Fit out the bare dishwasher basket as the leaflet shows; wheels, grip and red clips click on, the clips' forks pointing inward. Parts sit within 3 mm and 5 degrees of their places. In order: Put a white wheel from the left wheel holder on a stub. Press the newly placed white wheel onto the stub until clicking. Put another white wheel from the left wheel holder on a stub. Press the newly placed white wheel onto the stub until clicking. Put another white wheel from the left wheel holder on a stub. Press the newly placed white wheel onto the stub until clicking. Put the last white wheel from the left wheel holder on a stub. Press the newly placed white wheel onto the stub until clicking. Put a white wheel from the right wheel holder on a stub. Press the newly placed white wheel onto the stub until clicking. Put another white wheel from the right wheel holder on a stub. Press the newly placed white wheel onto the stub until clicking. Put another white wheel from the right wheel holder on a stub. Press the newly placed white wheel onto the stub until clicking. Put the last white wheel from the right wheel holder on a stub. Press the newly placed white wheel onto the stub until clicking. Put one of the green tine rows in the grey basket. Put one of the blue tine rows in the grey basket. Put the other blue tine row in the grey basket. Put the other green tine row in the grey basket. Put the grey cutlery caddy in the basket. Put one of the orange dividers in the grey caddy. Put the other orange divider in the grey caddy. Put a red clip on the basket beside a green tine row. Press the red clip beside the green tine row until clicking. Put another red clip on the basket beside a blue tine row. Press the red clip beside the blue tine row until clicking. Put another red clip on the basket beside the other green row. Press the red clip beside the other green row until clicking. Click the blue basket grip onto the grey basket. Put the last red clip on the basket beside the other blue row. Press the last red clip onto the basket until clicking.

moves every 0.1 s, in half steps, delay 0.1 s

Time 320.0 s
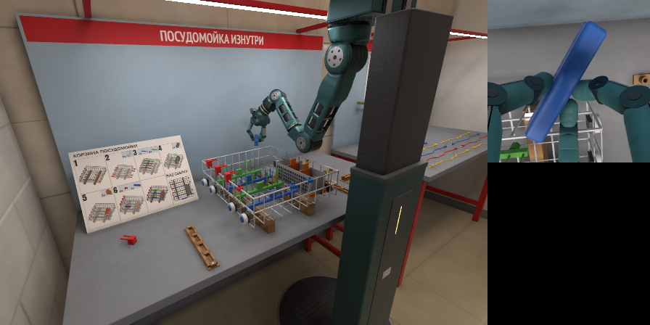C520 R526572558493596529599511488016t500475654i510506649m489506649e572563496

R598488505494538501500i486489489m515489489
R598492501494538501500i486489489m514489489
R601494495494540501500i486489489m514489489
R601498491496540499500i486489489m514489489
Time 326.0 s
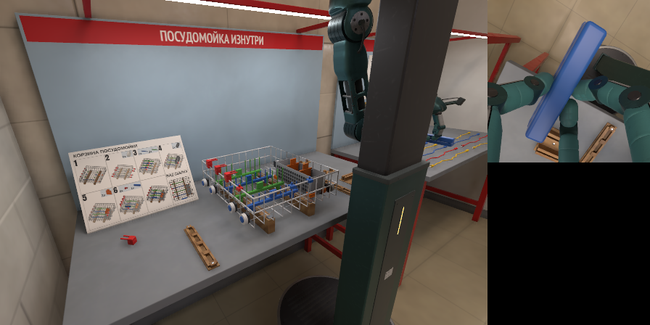C520 R687558480520597485416509446016t500476653i510506649m489506649e611544466

R504500493i490487492m510486491 B455498556
Ri490487492m510486491 B447497565
Ri490487492m510486491 B442496572
R500500503i490487492m510486491 B438496576
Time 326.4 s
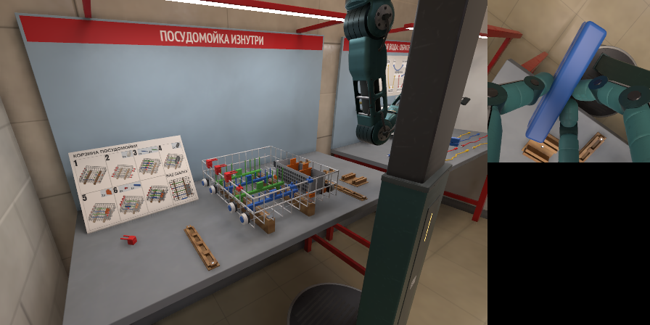C520 R692558477522597489427509433016t500476653i510506649m489506649e620544451

Ri490487492m510486491 B438496577
Ri490487492m510486491 B438495576
Ri490487492m510486491 B441496574
Ri490487492m510486491 B446496566
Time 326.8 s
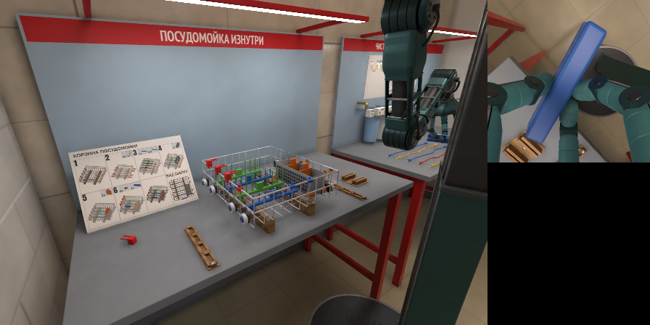C520 R699558477524597494444509418016t500476653i510506649m489506649e635544435

Ri490487491m510486491 B452497558
Ri490487491m510486491 B460498548
Ri490487491m510486491 B470498536
R499498503i491487491m510486491 B481499524
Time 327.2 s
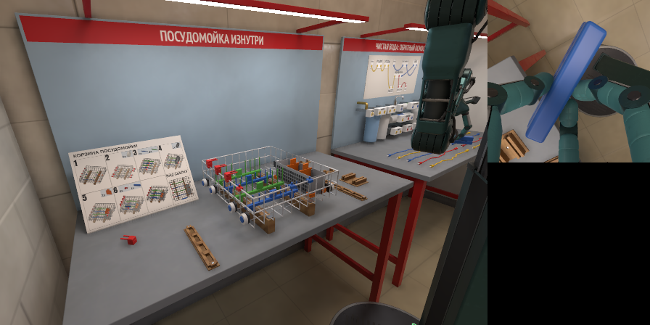C520 R705558477524597498458509410016t500476653i510506649m489506649e647544426

Ri491487491m510486491 B491499510
Ri491487492m510486491 B498499506
R494500502i491487492m510486491 B501499513
Ri491487492m510486491 B502499525
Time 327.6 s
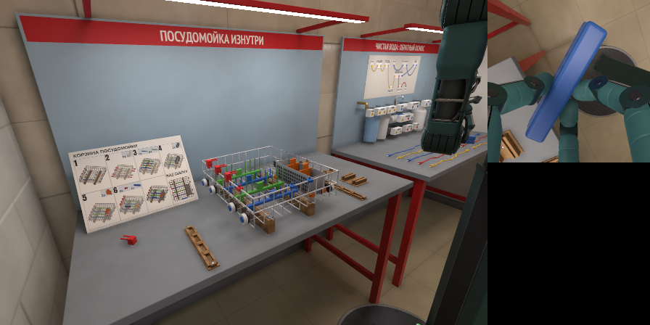C520 R706558478524597499461508408016t500476653i511506649m489506649e648544425

Ri491487492m509486491 B501499537
Ri491487492m509486491 B501499547
Ri491487492m509486491 B501499554
R498500500i491487492m509486491 B502499561
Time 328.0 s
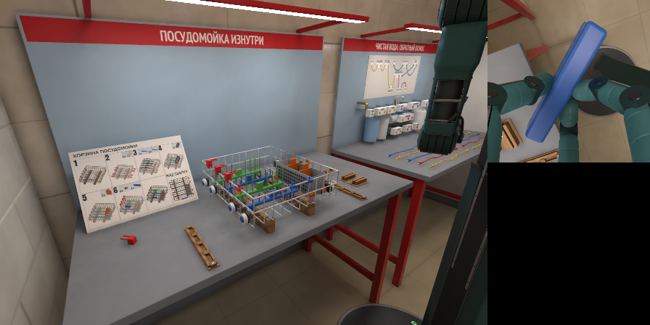C520 R696558483524597501471509405016t500476653i511506649m489506649e645544425

Ri491487492m509486491 B502499568
Ri491487492m509486491 B502499574
Ri491487492m509486491 B502499578
Ri491487492m509486491 B502499582
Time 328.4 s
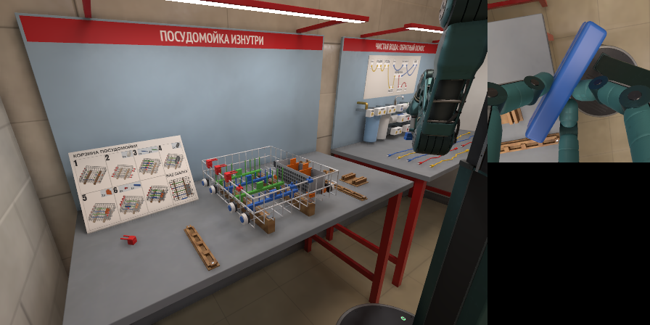C520 R678558491524597506491508401016t500476653i511506649m489506649e640544423

Ri491487492m509486491 B503499584
Ri492487492m509486491 B503499584
Ri492487492m509486491 B503499582
Ri492487492m509486491 B503499581
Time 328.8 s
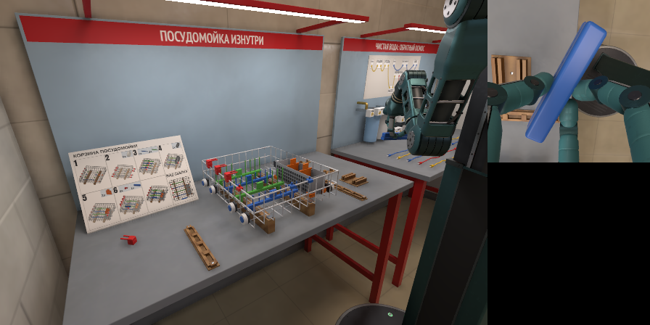C520 R656558495521597512515508402016t500476653i511506649m489506649e634544420

Ri492487492m509485491 B503499577
Ri492487492m509485491 B502499571
Ri492487493m509485492 B502499564
Ri492487493m509485492 B502499556
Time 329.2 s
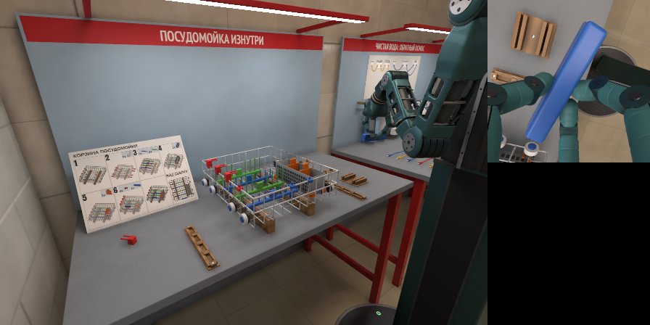C520 R635558494518597516536508407016t500476653i511506649m489506649e630544416

Ri492487493m508485492 B503499548
Ri492486492m508485491 B502499539
Ri492486492m508485491 B502499529
Ri492486493m508485492 B501499518
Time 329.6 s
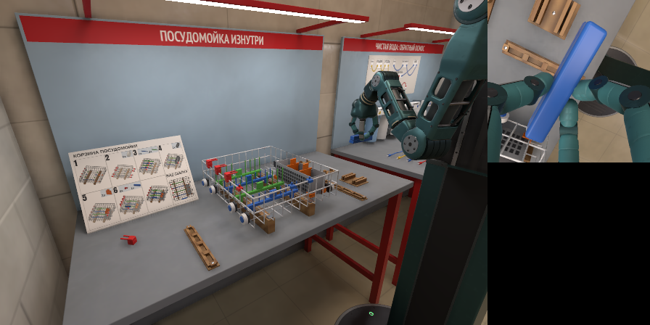C520 R622558491516597518548508413016t500476653i511506649m489506649e628544413

R504500501i492486493m508485492
Ri492486493m508485492 B506499501
Ri492486492m508485492 B516499498
Ri492486492m508485492 B527499502
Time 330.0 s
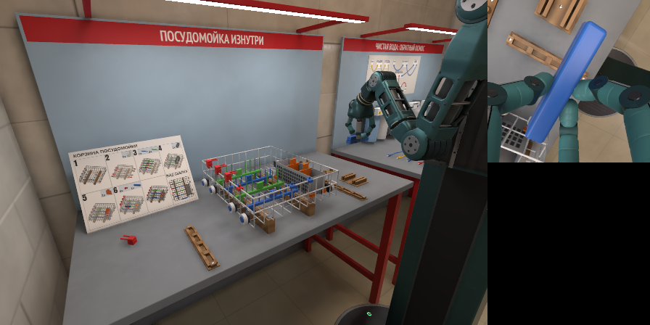C520 R621558490516597518549509413016t500476653i511506649m489506649e626544412

Ri492486492m508485492 B537499509
R489498495i493486492m508485492 B547500512
Ri493486493m508485492 B555501512
Ri493486493m508485492 B561501511
